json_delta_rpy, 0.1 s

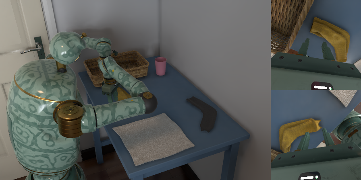R 377 52 882, 4 4 -100, -70 -71 -6, 42. L 427 280 880, 3 -5 -100, 35 -93 6, 41. Base. Camera 47 -1171 1707, 30 80 -52, 93 -37 -5

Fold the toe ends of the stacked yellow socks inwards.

{"left": {"position": {"x": -1.3, "y": 0.2, "z": -0.4}, "rotation": {"roll": -0.2, "pitch": 0.2, "yaw": -3.0}}}
